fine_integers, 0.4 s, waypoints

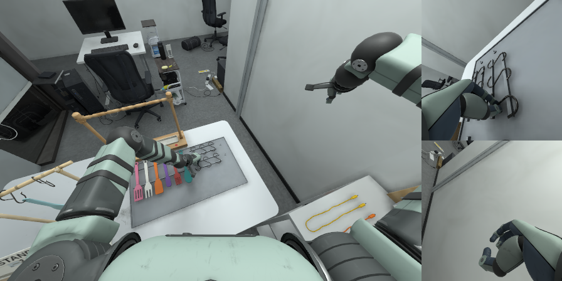R 562 -447 462, 2 -32 -95, 87 -46 17, 7, tips 15 25 90, 15 53 92, 6 36 62, -8 34 56. L 502 84 18, 0 1 -100, -80 61 1, 0, tips 13 -34 105, 14 -46 106, 5 -37 62, -9 -34 55. Base. Head 0 55. Camera 127 -1 807, 57 0 -82, 0 -100 0
56216,-44680,46194,24505,14446,-2057,692,1483,2523,9041,1496,5314,9151,567,3638,6170,-822,3383,5552,50161,8413,1797,-13918,28081,170,0,1275,-3385,10513,1370,-4613,10620,499,-3673,6230,-866,-3357,5514,0,0,0,20,9595

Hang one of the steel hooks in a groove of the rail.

56203,-44692,46179,24513,14451,-2048,710,1487,2498,9048,1472,5365,9147,566,3714,6104,-820,3380,5538,50122,8456,1409,-13921,28088,187,0,1275,-3985,10313,1470,-3813,10420,501,-3679,5843,-866,-3461,5168,-11,10,5,28,9591
